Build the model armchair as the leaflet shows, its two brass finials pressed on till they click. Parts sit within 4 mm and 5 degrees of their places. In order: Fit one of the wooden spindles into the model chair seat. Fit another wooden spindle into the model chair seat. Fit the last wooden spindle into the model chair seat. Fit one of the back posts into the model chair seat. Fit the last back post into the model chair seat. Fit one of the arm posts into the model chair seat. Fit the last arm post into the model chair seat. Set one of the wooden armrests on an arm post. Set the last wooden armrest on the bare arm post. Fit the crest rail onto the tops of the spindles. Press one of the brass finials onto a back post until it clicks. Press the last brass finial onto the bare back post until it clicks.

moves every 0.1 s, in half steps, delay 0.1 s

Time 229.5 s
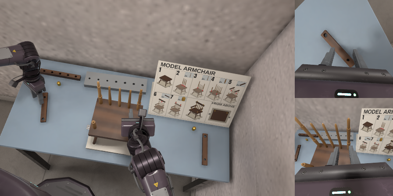C563 R511719340497559581600500504026e542684214 L398786377499593464427524564049e353685355

L503496490489468512500e527500506
L505494491489468515500e529502505
L507490492489466515500e528502504
L508492491489466515500e528500504
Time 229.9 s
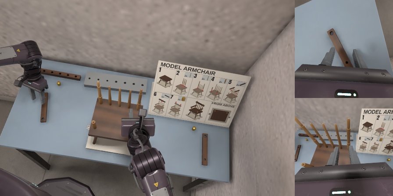C563 R511719340497559581600500504026e542684214 L399785375499590456411520541049e357684356

L508492491489468515500e529502502
L508492491489468515500e526504503
L507492492489468515500e524502502
Re502496505 L507492492492470514500e520502502
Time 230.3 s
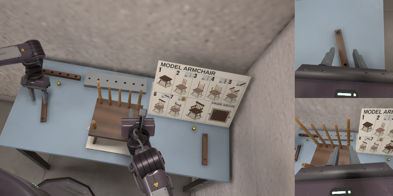C563 R511719340497559581600500504026e542684214 L401783374502586449402512516049e362684356

L508490493492470514500e518506501
L507492492492476509500e515506502
L504498493494484506500e513506501
L502496497498492503500
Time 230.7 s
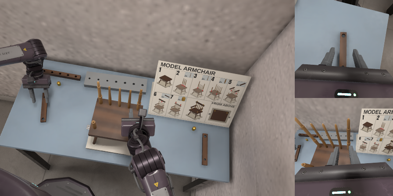C563 R511719340497559581600500504026e542683214 L403781372505582444400502494049e364684357

hold
hold
hold
L499518490
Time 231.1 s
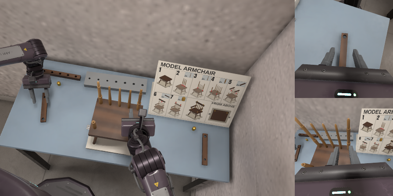C563 R511719340497559581600500504026e541683214 L403781372506582443400500490049e365684357

L498538478500500500500
L498546476
L499542481
L500538484
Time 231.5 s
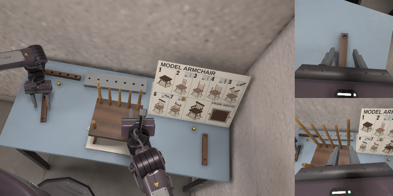C563 R511719340497559581600500504026e541683214 L403788369505582443400500490049e363688356

L500530488
L498516495
L498504496
hold
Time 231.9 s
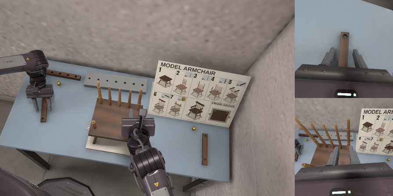C563 R511719340497559581600500504026e541683214 L404795367505582443400500491049e364692356

L499498497500500500460
L499498497500500500460
L498500499500500500460
L498500499
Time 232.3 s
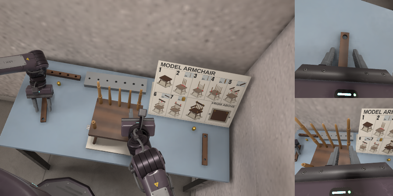C563 R511719340497559581600500504026e541683214 L404795367505582443400500490049e364692356

hold
L498498496500500500464
hold
L498498499
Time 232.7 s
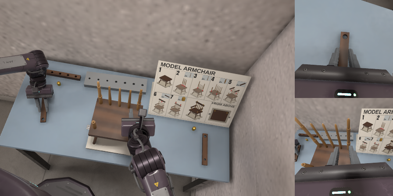C563 R511719340497559581600500504026e542683214 L404795367505582443400500491024e364693356

hold
hold
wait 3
L498476496
L496452491
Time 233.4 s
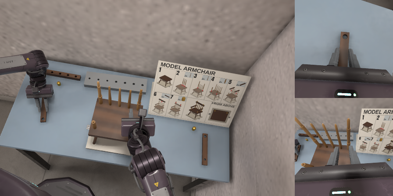C563 R511719340497559581600500504026e541683214 L404795367505582443400500491024e364692356

L487442467e449460501
L475446442
L474454444
L481466461
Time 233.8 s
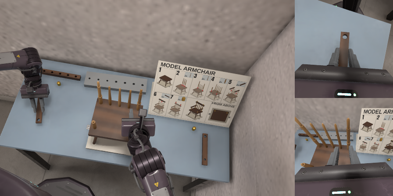C563 R511719340497559581600500504026e541684214 L401784360505582443400500490024e352685355

L490482481
hold
hold
hold
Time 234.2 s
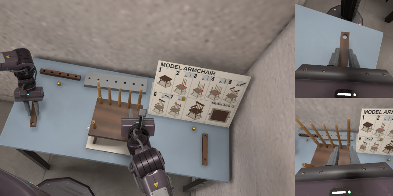C563 R511719340497559581600500504026e542684214 L399779355505582443400500490024e346683354

hold
hold
B499498500
B495490500
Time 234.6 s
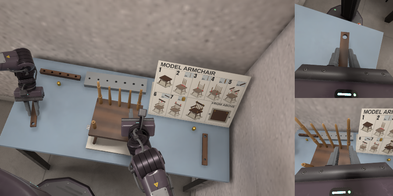C563 R511719340497559581600500504026e542684214 L399779355505582443400500491024e346683354

B489479500
B483468500
B478460500
B474453500
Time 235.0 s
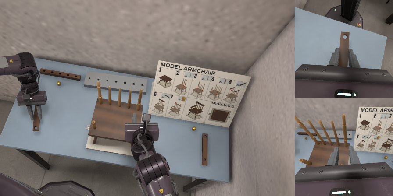C563 R514719335497559580600500504026e547684207 L402780351506581442400500490024e351683346

B471448500
L498500499 B470445500
B470444500
B471446500
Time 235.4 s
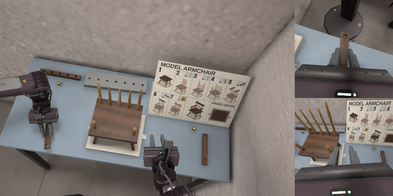C563 R532719312497559581600500504026e563684187 L420779328505582443400500490024e367683326

B473450500
B476456500
B480464500
B485473500
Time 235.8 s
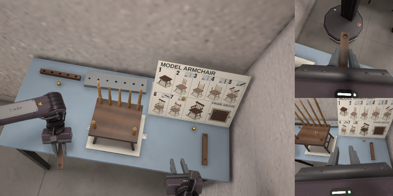C563 R549719292497559581600500504026e579684167 L436779308505582443400500491024e383683306

B491483500
hold
hold
hold
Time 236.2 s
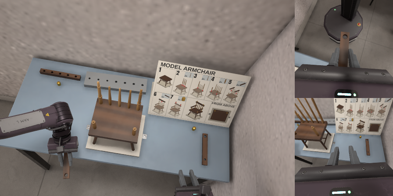C563 R555719284497559581600500504026e585684160 L442779300505582443400500491024e389683299

hold
hold
hold
hold
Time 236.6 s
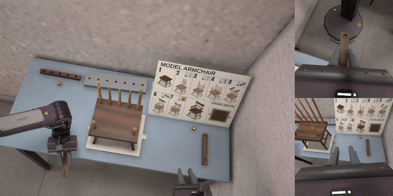C563 R554719285497559581600500504026e584684160 L441779301505582443400500490024e388683299

hold
hold
hold
L493498496500508500500
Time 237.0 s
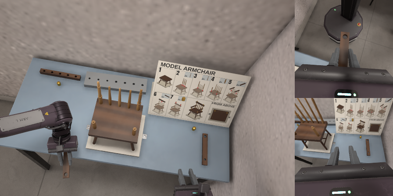C563 R554719285497559581600500504026e584684160 L442779301505582443400500490024e389683299

L488498493500518500500
L484496491500528500500
L483496490500534500500e536478509
L481496489500536500500e544468507
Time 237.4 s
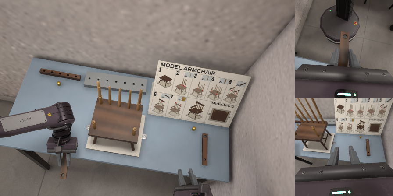C563 R554719285497559581600500504026e584684160 L439779300498582442400500503024e391682300

L481496489500538500500
L483494490500536500500
L485494489500536500500
L487494490502538501500
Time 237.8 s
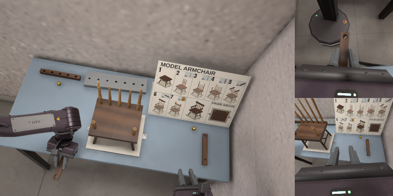C563 R554719285497559581600500504026e584684160 L436779298484582445404500527024e399676301

L489494491502538501500
L492492491500536500500
L493490492500536500500e540476498
L493490492500536500500e547464494
